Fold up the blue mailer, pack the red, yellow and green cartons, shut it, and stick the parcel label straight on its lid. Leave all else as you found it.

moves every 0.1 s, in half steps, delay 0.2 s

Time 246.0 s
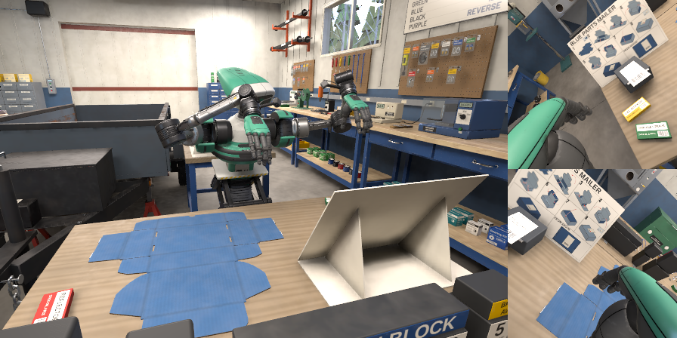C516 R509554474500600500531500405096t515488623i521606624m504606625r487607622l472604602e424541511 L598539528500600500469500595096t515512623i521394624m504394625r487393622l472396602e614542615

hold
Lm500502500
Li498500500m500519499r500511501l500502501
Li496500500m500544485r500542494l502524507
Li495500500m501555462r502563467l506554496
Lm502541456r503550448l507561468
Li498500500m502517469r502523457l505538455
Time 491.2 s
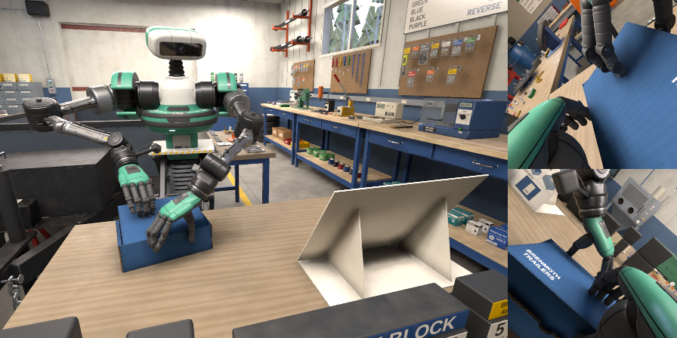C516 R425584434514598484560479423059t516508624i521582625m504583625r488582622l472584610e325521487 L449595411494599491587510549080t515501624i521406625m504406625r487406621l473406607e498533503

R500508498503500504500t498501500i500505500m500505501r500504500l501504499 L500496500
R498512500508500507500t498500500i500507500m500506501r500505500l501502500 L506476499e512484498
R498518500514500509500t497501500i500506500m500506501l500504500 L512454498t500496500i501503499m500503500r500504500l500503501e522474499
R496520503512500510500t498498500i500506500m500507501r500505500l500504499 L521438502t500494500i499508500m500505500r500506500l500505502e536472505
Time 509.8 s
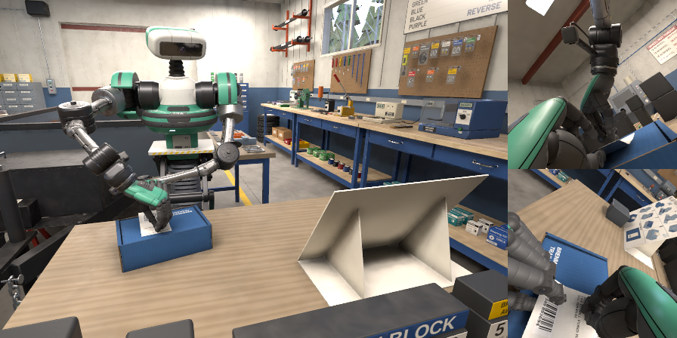C516 R437589422500600505599499517000t513543623i522549625m503552624r488551622l472553609e361523474 L427584437540547422469588537011t515473624i515437626m507457569r490459561l478460555e474567525

Rt505528486i498487493m501495498 Lt500500501m500500502l501500502
Rt506534481i498483491m501493497 Lt500499501m499500502r500500501
Rt507532482 Lt500498500m499500502
L501502496t500498500m500500502
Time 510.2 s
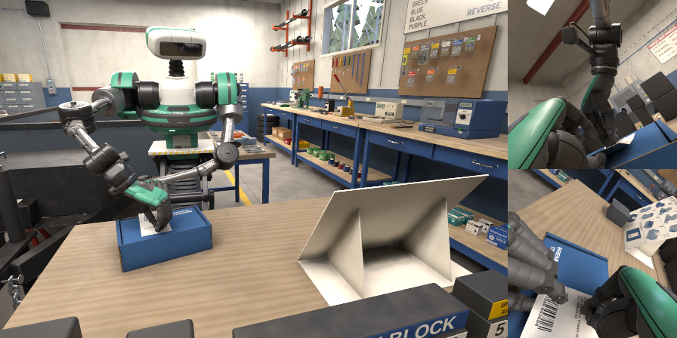C516 R437589422500600505599499517000t510545622i518547624m503551623r488551622l472553609e361523474 L427584437541547422468588536013t515474624i515436626m507457571r490459565l479461559e473567525

Rt509531483i501485492 Lt500497500
Rt509531483i500484491m502492497 Lt500498500
hold
hold
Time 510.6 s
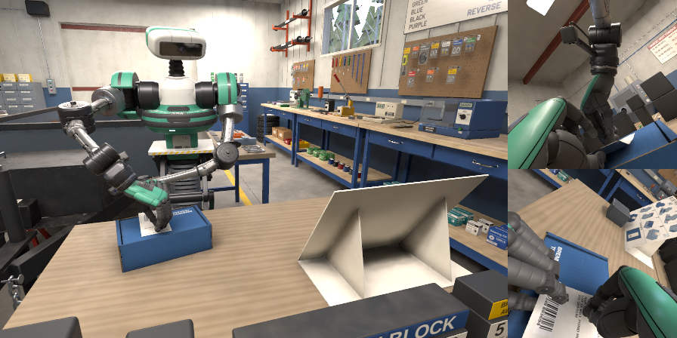C516 R437589422500600505599499517000t510548621i519547624m503552623r488551622l472553609e361523474 L427584437541547422468588536011t515472624i516436626m506457573r490459566l479461560e473567525

Rt507529483i498484492 L497502505
L492502512
Rt507525485i498486493m500493498 L489500517
Rt505518490i500490496m500495499 L488498519
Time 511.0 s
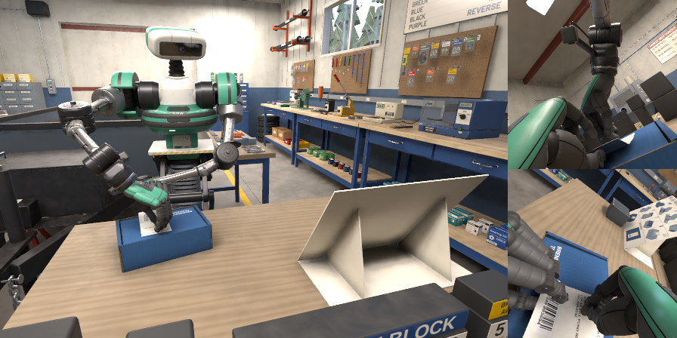C516 R437589422500600504599499517000t513550621i521547624m504552623r488551622l472553609e361523474 L427584437541547422468588536010t515471625i516436626m507457574r490459566l479461560e473567525

Rt504510494i501495498m500498500 L484498524t499498499
Rt503501499i500501501m500501502 L483498524
Rt500494501i498505502m499503503 L490498519
L491500514
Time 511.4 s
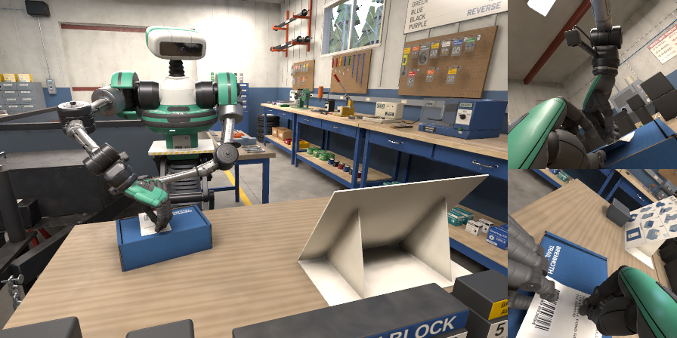C516 R437589422500600505599499517000t514551621i525545624m503552623r488550622l472553609e361523474 L425584441541547422468588536010t515471624i516436626m507457574r490459566l479461560e473568526

Ri501503501 L493502514t500501500
L493502514
Rt501497500i502504501m499504503 L491500514
L491500514
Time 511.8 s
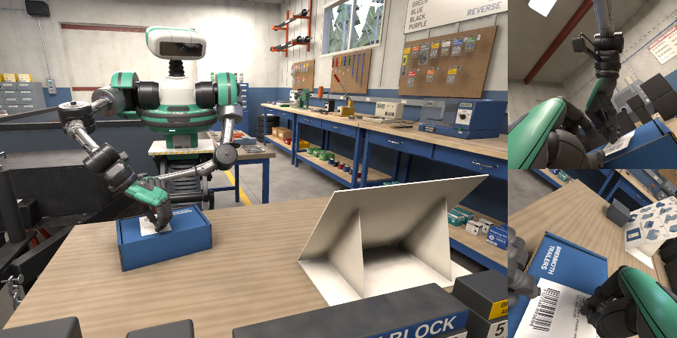C516 R437589422500600505599499517000t513547621i523547624m503551623r488551622l472553609e361523474 L423584445541547422468588536009t515470624i516436626m507457574r490459566l479461560e472569528

Rt500497500 L491500514
Ri502505502 L492502512
L495502507
Ri502506502m499505504
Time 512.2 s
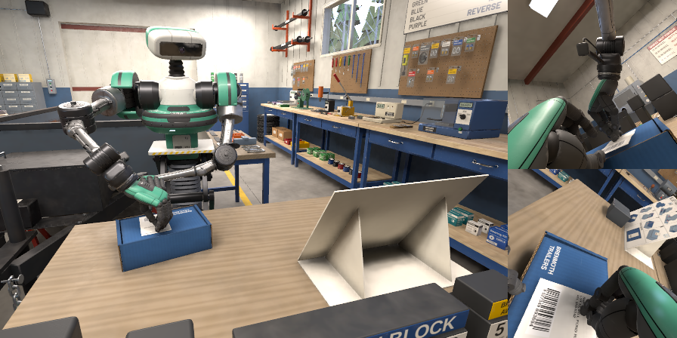C516 R437589422500600505599499517000t512546620i523546624m503551623r488550622l472553609e361523474 L421584448541547422468588536010t515471624i516436626m507457574r490459566l479461560e471569529

Rt500497501
L500500498
R496512501i502505502m499506504 L502498502
R493494504t499497500 L522482518e530512518
R491476506 L545466538e554524542
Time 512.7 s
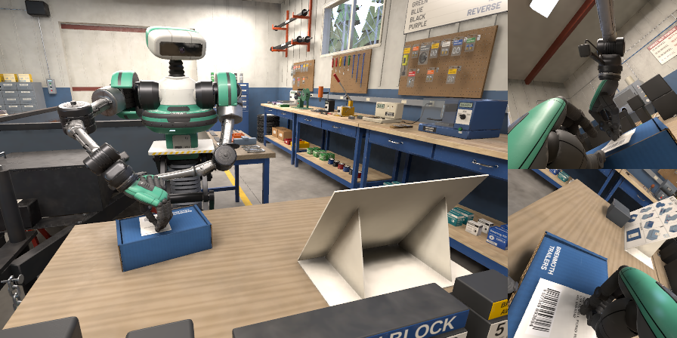C516 R437589422500600505599499517000t513546620i523547625m503551623r488551622l472553609e361523474 L420584449541547422468588536010t515471624i516436626m507457574r490459566l479461560e471570529

R488470519502500502500i500501500 L559456547e565524550
R484476532t502512496i498493498m500496498 L560452551e568512541
R479498539t504525489i497486494m501491495 L558452551e562510544
R481514535t505530485i496483492m502490494 L557454549500500500500e550514563
